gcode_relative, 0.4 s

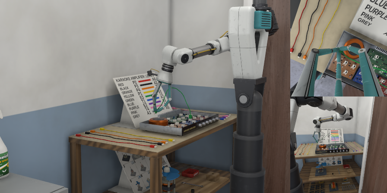R 548 -156 961, 23 14 -96, -5 -99 -15, 3, tips 0 -4 197, 9 5 198, -8 6 199. Base. Camera -606 1649 1345, 55 -82 -15, -83 -56 0

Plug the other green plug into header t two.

G91 G1 X39.6 Y30.1 Z-13.8 A3.8 B2.6 C-13.2 S6.1
